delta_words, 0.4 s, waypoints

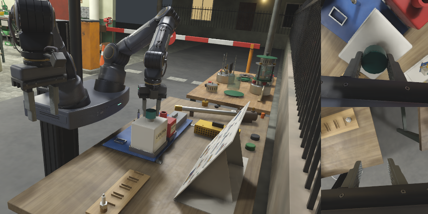R -269 255 597, 0 100 0, -58 0 -82, 48. L -11 408 1021, 0 100 0, 98 0 20, 44. Base. Camera 592, 3 35 94, 100 -7 0

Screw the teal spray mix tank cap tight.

R right 0 L right 0 cw 1 open 15 B500500500
